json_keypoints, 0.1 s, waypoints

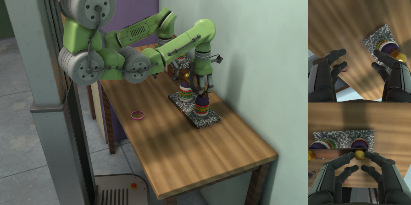R 445 18 946, 0 0 -100, 35 -93 0, 20, tips 18 -18 146, 18 18 147, -18 11 144, -18 -11 144. L 320 167 940, 0 0 -100, 95 -30 0, 65, tips 18 41 146, 18 -40 146, -18 -41 147, -18 40 147. Base. Camera 202 -999 1617, 5 82 -58, 100 -7 -2
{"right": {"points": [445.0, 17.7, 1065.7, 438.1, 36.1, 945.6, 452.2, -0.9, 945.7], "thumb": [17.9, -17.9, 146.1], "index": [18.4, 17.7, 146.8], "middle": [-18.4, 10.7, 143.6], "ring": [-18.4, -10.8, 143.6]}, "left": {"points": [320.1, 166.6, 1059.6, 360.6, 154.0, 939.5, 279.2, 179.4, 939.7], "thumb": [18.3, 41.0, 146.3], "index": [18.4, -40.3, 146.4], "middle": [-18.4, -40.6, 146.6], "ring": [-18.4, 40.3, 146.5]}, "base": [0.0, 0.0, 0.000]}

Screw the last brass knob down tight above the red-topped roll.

{"right": {"points": [444.6, 19.2, 1066.4, 440.9, 29.7, 946.4, 447.9, 8.4, 946.4], "thumb": [18.9, 12.1, 128.1], "index": [18.4, -26.3, 116.8], "middle": [-18.4, -21.7, 122.5], "ring": [-18.4, 21.6, 122.5]}, "left": {"points": [320.3, 167.3, 1059.8, 360.4, 153.4, 939.7, 278.8, 179.6, 940.0], "thumb": [18.3, 41.1, 146.3], "index": [18.4, -41.2, 146.4], "middle": [-18.4, -39.8, 146.6], "ring": [-18.4, 39.8, 146.3]}, "base": [0.3, -0.4, 0.000]}
